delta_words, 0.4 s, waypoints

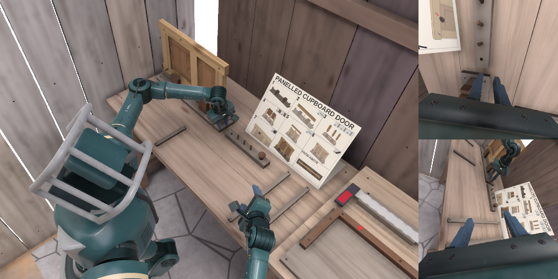R 137 945 578, -2 46 89, 45 -79 42, 67. L 67 1084 1032, 12 98 18, -85 20 -49, 23. Base. Camera 1170, 1 75 66, 100 -1 0

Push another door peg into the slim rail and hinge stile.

R right 0 tipaway 0 L right 71 up 2 near 29 tipaway 2 cw 9 tipleft 14 B500500500
